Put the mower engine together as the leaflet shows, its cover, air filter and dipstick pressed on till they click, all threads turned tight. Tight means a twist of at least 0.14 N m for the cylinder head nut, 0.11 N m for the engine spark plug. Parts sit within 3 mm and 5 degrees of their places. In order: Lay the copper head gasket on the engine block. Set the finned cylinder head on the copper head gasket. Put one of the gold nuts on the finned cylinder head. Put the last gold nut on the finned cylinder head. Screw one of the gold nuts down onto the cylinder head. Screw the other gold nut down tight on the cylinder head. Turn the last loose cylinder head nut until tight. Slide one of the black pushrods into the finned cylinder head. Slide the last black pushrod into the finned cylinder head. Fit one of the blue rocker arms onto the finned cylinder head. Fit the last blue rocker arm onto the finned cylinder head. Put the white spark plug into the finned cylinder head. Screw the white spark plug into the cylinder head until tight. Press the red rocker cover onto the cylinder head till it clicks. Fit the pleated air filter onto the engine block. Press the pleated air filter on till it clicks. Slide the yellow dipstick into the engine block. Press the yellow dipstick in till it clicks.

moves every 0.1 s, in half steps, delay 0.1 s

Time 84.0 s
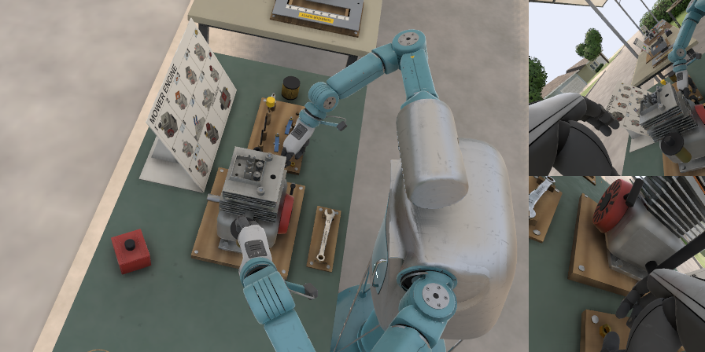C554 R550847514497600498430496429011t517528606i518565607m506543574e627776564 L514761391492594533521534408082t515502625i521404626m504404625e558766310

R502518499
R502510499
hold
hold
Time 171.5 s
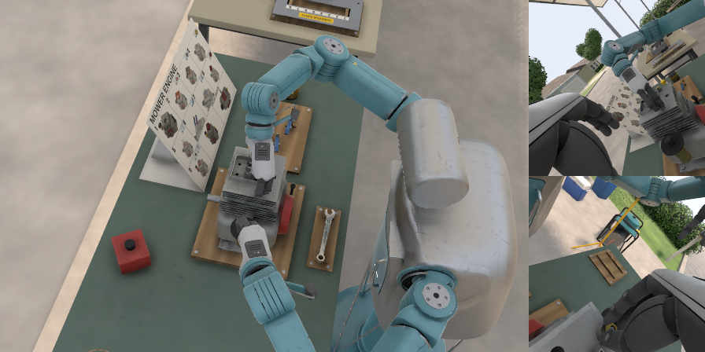C554 R522788450499600501494501400005t515537624i521557626m504557625e562754530 L514760391492594533521534409082t515502625i521404626m504404625e558766310

R499500498498598500500e539428507
R499498498498594500500
R499500498500594500500
R499500498500600500500
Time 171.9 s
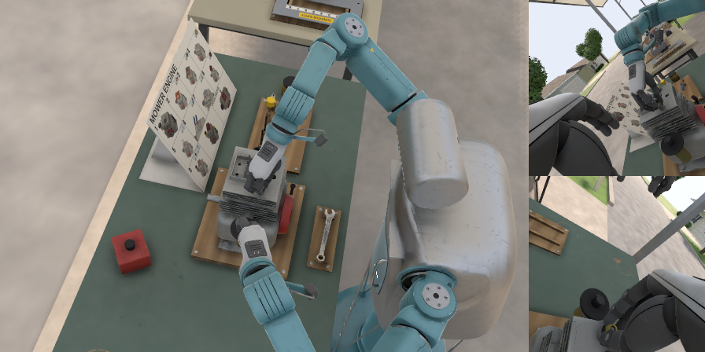C554 R522788449500600501429501430005t515536624i521556625m504557625e570739532 L514760391492594533521534408082t515502625i521404626m504404625e558766310

R499498498500606502500e503428427
R496498499498612501500
R496500499498616501500e490448393
R496500499500618500500
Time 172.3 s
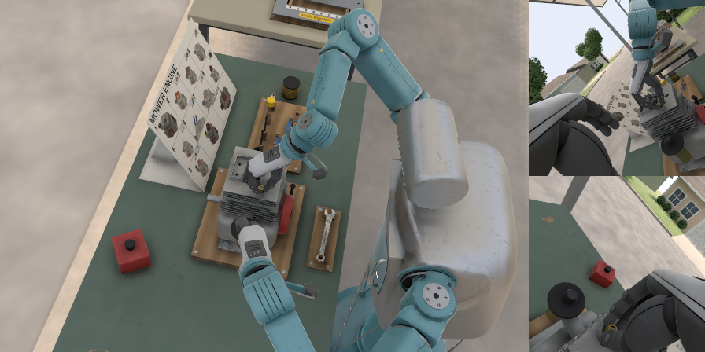C554 R522788449500600500400500500005t514536624i521556625m504557625e571725517 L514760391492594533521534408082t515502625i521404626m504404625e558766310

R496498499500616500500t503510497i499495499m501496498
R498498501500616502500
R498500501500616502500e464532418
R498500500500616500500e442572443
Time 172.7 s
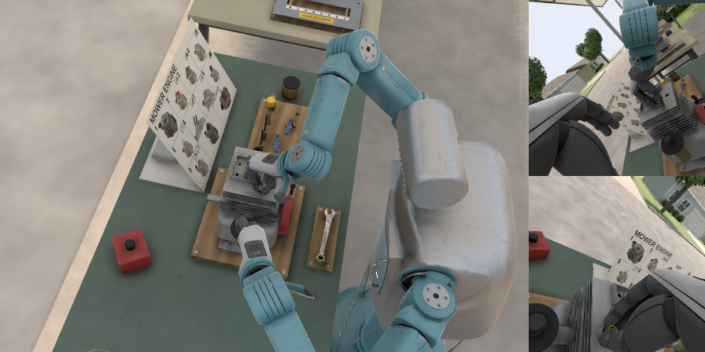C554 R521788449500600500436500577006t515536625i521556625m504558626e567721494 L514761391492594533521534408082t515502625i521404626m504404625e558766310

R498500501500614500500
R500502502500598500500e480534452
R502500500500574500500e500506457
R500500500500542500500
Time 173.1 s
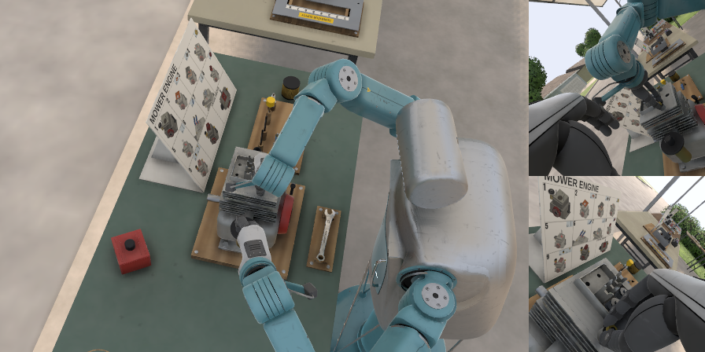C554 R521788449500600501512500599005t515537624i521556625m504559626e559732482 L513761391492594533521534408082t515502625i521404626m504404625e558766310

R500500500
hold
hold
R500498500498496500500t500505499i500497499m500497499
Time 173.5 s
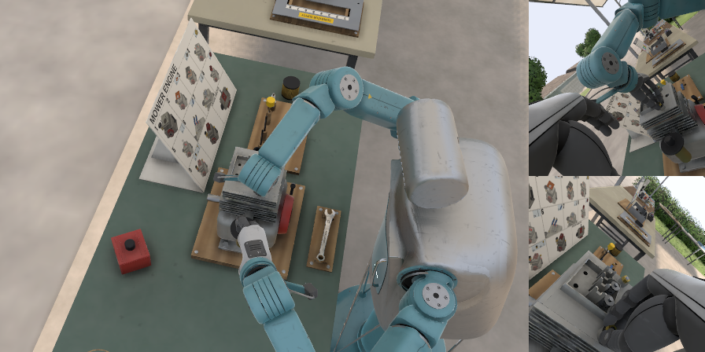C554 R521788449500600501531499595005t516537624i521556625m504558626e559732479 L513761391492594533521534408082t515502625i521404626m504404625e558766310

R500498500498488500500t500501500i500499500m500499500
R500496500500468500500t500499500i500501500m500501500e499498520
R500496498500444500500t500499500i500502500m500502500e494504535
R500496498500416500500t500498500i500502500m500503500e495502554
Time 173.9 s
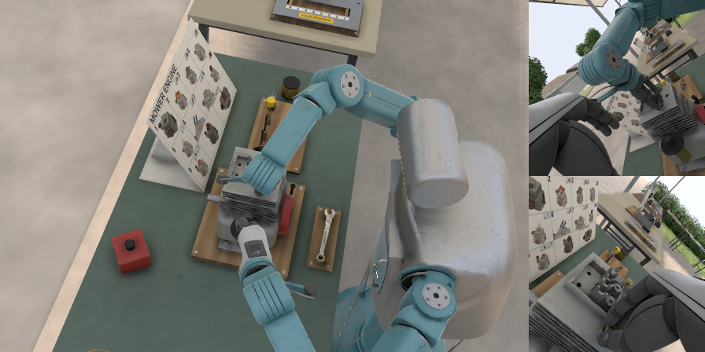C554 R521788449500600500519500598007t516535625i521557626m504559626e559732481 L514761391492594533521534408082t515502625i521404626m504404625e558766310

R500494498500394500500t500498500i500502500m500503500e523464559
R502494499500384500500m500501500e540446567
R504496499500384500500
R504500501500384500500i500501500
